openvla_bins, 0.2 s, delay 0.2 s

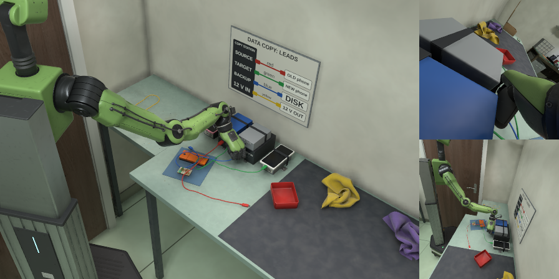R 106 77 1897, -5 74 67, 66 53 -54, 0, tips 16 39 105, 20 53 107, 7 44 66, -10 41 60. Base. Camera 1305, 1 -76 -65

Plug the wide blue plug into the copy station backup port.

128 128 128 128 128 128 26 129 126 128 128 127 128 128 128 128 128 128 128 128 128 128
